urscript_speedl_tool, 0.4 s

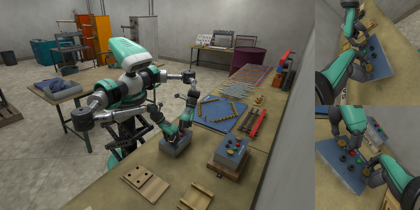R 66 637 753, -1 100 -1, 95 1 -32, 27, tips 15 27 124, 24 70 125, 6 68 125, -10 40 57, -22 41 51. L 152 635 859, 1 100 0, 47 0 88, 27, tips 16 -27 124, 23 -70 125, 6 -68 125, -9 -41 57, -22 -41 52. Base. Camera 721, -1 48 88, 100 1 0

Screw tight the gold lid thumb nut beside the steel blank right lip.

speedl(in_tool([-0.007, 0.001, -0.002, -0.01, -0.01, -1.68]), a=5) # right
rq_move(180) # right
set_thumb([0.000, 0.000, 0.000]) # right
set_index([0.000, -0.005, 0.000]) # right
set_middle([0.000, 0.000, 0.000]) # right
set_ring([0.000, 0.000, 0.000]) # right
set_little([0.000, 0.000, 0.000]) # right
speedl(in_tool([0.006, -0.002, -0.002, 0.00, 0.00, -1.69]), a=5) # left
rq_move(172) # left
set_thumb([0.000, 0.003, 0.000]) # left
set_index([0.000, 0.003, 0.000]) # left
set_middle([0.000, 0.000, 0.000]) # left
set_ring([0.001, 0.007, 0.011]) # left
set_little([0.001, 0.004, 0.013]) # left
set_base([0.000, 0.000, 0.000])
